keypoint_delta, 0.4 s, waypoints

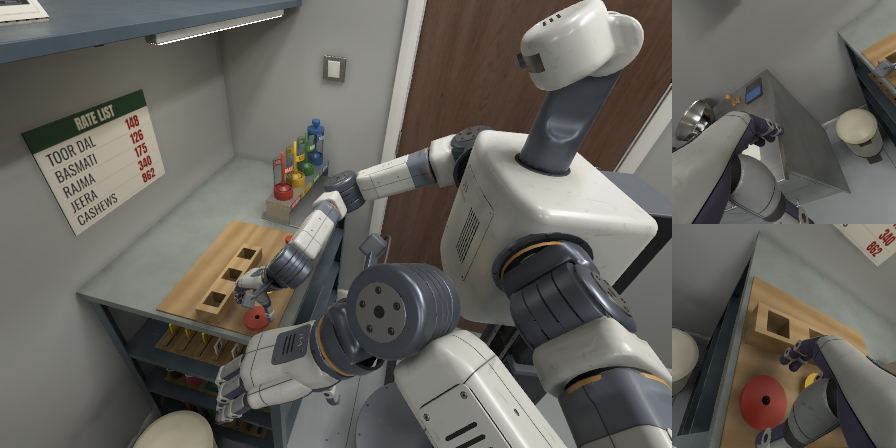R -152 675 524, 0 100 0, -82 0 57, 82, tips 15 -2 125, 24 95 125, 7 95 126, -10 40 66, -21 39 59. L -34 404 193, 0 100 0, 100 0 -8, 96, tips 15 12 123, 21 -106 124, 4 -106 125, -13 -107 122, -28 -104 102. Base. Camera 1589, 4 61 79, 100 -7 0

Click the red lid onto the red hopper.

R500516501496500503504500498t500500500m500500500l499500500 L500500500 B500500500
